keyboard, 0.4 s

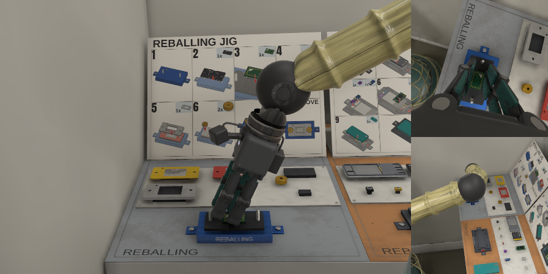R 20 441 766, -40 91 0, 5 3 100, 27. Camera 487, -2 37 93, 100 4 0

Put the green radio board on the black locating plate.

> d1 f3 x4
